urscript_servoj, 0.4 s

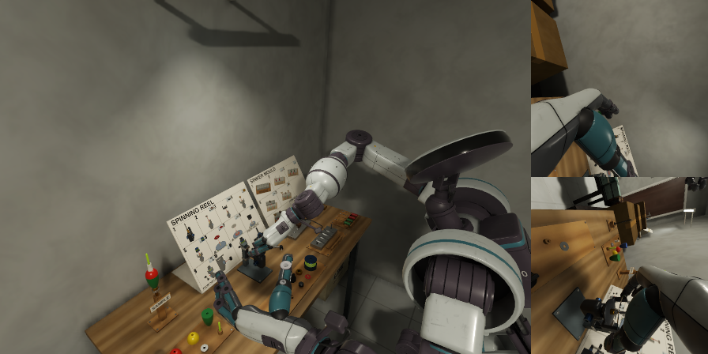R joints 142 21 -105 117 44 -47 17, 700 191 143, 71 -2 -71, 2 100 -1, 55, tips 22 7 153, 22 110 155, 9 55 91. L joints 29 43 74 134 89 -75 100, 450 531 409, 68 -72 12, -72 -65 24, 119, tips 21 14 152, 30 -130 154, 6 -130 154. Torso joints 295. Base. Camera 170 866 817, 54 -73 -41, -81 -58 -3
servoj([2.4709, 0.3666, -1.8263, 2.0382, 0.7692, -0.8200, 0.3019]) # right
rq_move(137) # right
set_thumb([0.022, 0.007, 0.153]) # right
set_index([0.022, 0.110, 0.155]) # right
set_middle([0.009, 0.055, 0.091]) # right
servoj([0.5075, 0.7424, 1.2838, 2.3469, 1.5594, -1.3113, 1.7477]) # left
rq_move(0) # left
set_thumb([0.021, 0.014, 0.152]) # left
set_index([0.030, -0.130, 0.154]) # left
set_middle([0.006, -0.130, 0.154]) # left
set_torso([0.295])
set_base([0.000, 0.000, 0.0000])

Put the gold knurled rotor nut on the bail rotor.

servoj([2.4879, 0.3684, -1.8188, 2.0378, 0.7956, -0.8197, 0.2910]) # right
rq_move(140) # right
set_thumb([0.022, 0.008, 0.153]) # right
set_index([0.022, 0.108, 0.155]) # right
set_middle([0.009, 0.055, 0.092]) # right
servoj([0.5075, 0.7423, 1.2846, 2.3471, 1.5600, -1.3118, 1.7477]) # left
set_thumb([0.021, 0.013, 0.152]) # left
set_base([0.000, 0.000, -0.0003])
